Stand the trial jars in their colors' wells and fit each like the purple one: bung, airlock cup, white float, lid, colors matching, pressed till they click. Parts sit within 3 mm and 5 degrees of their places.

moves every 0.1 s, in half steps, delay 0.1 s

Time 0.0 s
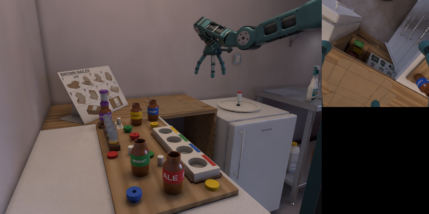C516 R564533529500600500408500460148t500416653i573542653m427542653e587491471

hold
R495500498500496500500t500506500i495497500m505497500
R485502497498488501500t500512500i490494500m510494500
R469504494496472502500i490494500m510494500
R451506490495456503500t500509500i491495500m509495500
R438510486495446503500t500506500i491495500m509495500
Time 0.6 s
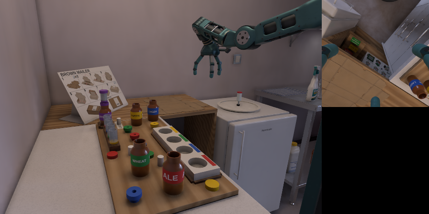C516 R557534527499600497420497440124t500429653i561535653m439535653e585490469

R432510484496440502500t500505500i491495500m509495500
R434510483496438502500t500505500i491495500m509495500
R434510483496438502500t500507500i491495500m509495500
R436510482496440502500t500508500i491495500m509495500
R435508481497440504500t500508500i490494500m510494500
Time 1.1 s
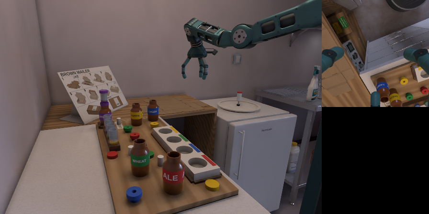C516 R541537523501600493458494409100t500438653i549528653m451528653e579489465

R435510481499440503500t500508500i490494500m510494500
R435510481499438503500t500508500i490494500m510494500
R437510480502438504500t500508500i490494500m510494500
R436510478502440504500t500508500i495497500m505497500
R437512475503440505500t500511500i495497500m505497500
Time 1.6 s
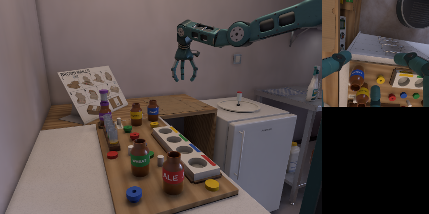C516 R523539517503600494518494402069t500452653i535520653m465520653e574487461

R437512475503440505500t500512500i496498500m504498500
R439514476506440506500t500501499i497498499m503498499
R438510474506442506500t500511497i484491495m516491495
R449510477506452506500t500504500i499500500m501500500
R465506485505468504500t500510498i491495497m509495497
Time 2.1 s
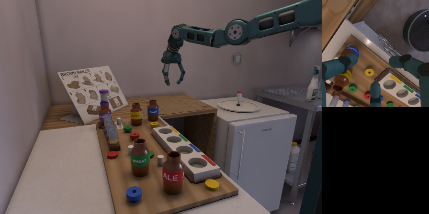C516 R509542512501600499560499420045t500464651i524514651m475514651e571486457

R482506492504484503500t500500501i507504502m493504502
R494500497501494502500
R500500500
hold
hold
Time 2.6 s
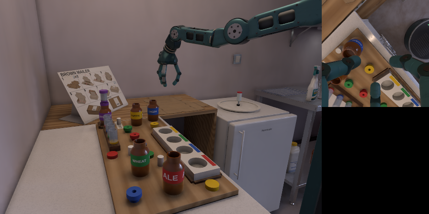C516 R506543511500600500566500425055t500464652i531518652m469518652e570485457

hold
R499500498
R498500496
B500500498
hold
R501500497500498500500 B500500496
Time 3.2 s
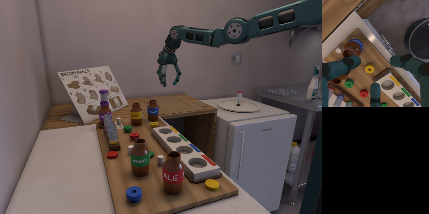C516 R506543511500600500566500424055t500464652i531518652m469518652e570485457

R498500496 B500500496
R497500495 B500500495
R494498494 B500500495
R494500489500498500500 B500500494
R493500488 B500500493
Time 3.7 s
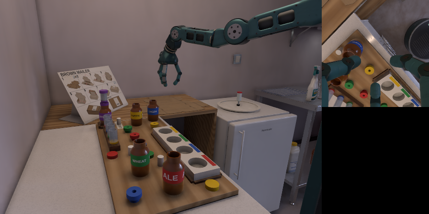C516 R507543512500600500565500424055t500464652i531518652m469518652e571486458

R493500488500498500500 B500500492
R491500487500498500500 B500500491
R490500485500496500500 B500500491
R489500483500496500500 B500500491
R490500481500496500500 B500500490
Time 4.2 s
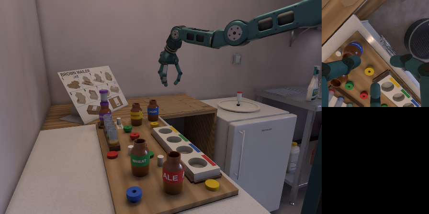C516 R507543513500600500565500424055t500464652i531518652m469518652e571487458

R489500479500496500500 B500500489
R487500480500496500500 B500500488
R486498478500496500500 B500500487
R486498478500496500500 B500500487
R484500475500496500500 B500500486
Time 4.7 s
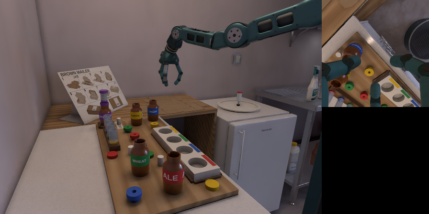C516 R508543514500600500564500423055t500464652i531518652m469518652e572489459

R481500474500494500500 B500500486
R482500471500494500500 B500500485
R482500471500494500500 B500500485
R481500469500494500500 B500500484
R478500468500494500500 B500500483
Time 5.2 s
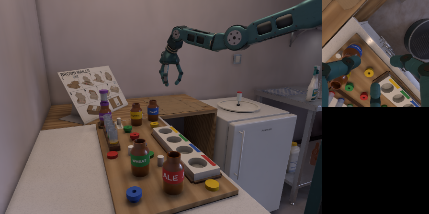C516 R509543514500600500564501423055t500464652i531518652m469518652e572491460

R478500468500494500500 B500500482
R477500467500494500500 B500500482
R477500465500494500500 B500500481
R477500462499494498500 B500500481
R475500461500492500500 B500500480
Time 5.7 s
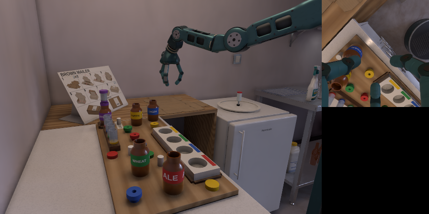C516 R509543515500600500563500423055t500464652i531518652m469518652e572493461

R475500461500492500500 B500500480
R474500460498492501500 B500500479
R474498460498492501500 B500500479
R473500458500492500500 B500500479
R471500459500492500500 B500500478
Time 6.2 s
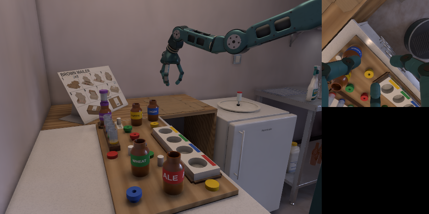C516 R510543516500600500563500422055t500464652i531518652m469518652e572495461

R470500457500492500500 B500500478
R472500456500492500500 B500500477
R471500454500490500500 B500500477
R471500454500490500500 B500500476
R468498454500490500500 B500500476
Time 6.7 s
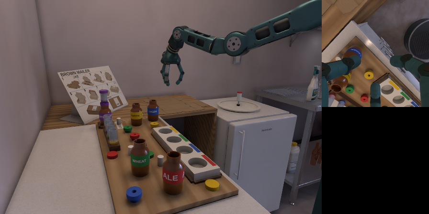C516 R510543516500600500563500422055t500464652i531518652m469518652e573497462

R468500454500492500500 B500500476
R467500452500492500500 B500500475
R466500450500490500500 B500500475
R466500450500490500500 B500500475
R466500450498490501500 B500500475
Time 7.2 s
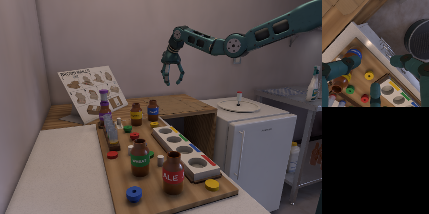C516 R511543517500600500563500422055t500464652i531518652m469518652e573498463

R466500450498490501500 B500500474
R466500450500490500500 B500500474
R465500448500490500500 B500500474
R465500448500490500500 B500500474
R464500447500490500500 B500500474
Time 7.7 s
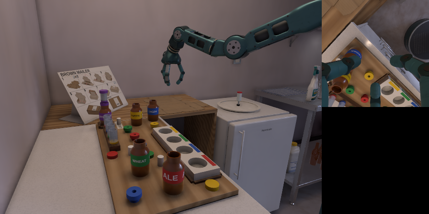C516 R511543518500600500562500422055t500464652i531518652m469518652e573500464

R464500447500490500500 B500500474
R464500447500490500500 B500500474
R465500448500490500500 B500500473
R465500448500490500500 B500500473
R464500449500490500500 B500500473
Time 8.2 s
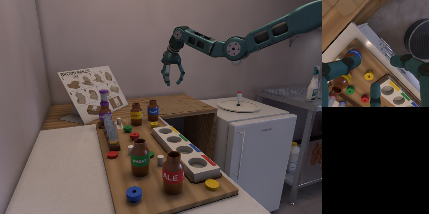C516 R511543518500600501562500421055t500464652i531518652m469518652e574501465

R463500447498488501500 B500500473
R462498446498488501500 B500500473
R463498445500490500500 B500500473
R463500445500490500500 B500500474
R463500445500490500500 B500500474
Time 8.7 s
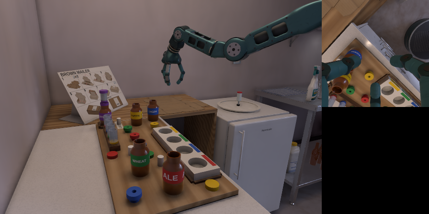C516 R511543518500600500562500422055t500464652i531518652m469518652e574502466

R463500447500490500500 B500500473
R463500447500490500500 B500500473
R464500447500488500500 B500500473
R464500447500488500500 B500500474
R464500447500490500500 B500500474
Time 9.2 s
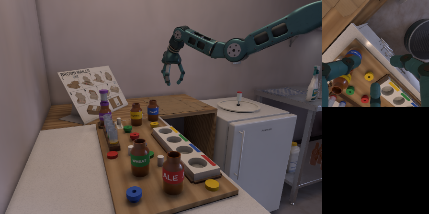C516 R512543518500600501562500422055t500464652i531518652m469518652e574502467

R463500447498490501500 B500500475
R463500447498490501500 B500500475
R465500448500490500500 B500500475
R466500450500490500500 B500500475
R466500450500490500500 B500500475
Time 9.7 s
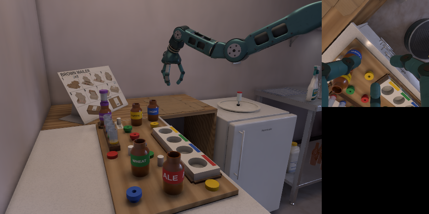C516 R511543518500600500562500422055t500464652i531518652m469518652e575503468

R466500450500490500500 B500500475
R466500450500490500500 B500500476
R466500450500490500500 B500500476
R467500452500490500500 B500500477
R468500454500490500500 B500500477
